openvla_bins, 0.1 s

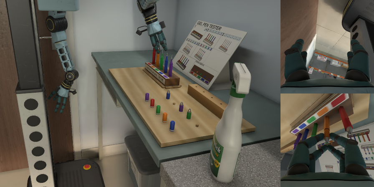R 105 -218 1173, 36 88 29, 22 -39 90, 9, tips 18 -13 130, 19 12 130, -19 6 130, -19 -5 130. L -530 67 1494, -55 80 25, 54 57 -62, 112, tips 19 66 131, 19 -66 131, -19 -66 131, -19 66 131. Base. Camera 1323, 5 -92 -40

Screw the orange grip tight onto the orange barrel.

126 129 126 125 169 146 0 128 128 128 128 128 128 128 128 128 128 128 128 128 128 128 128 128 128 255 128 128 128 128 128 128 128 128 128 128 128 128 128 128 128
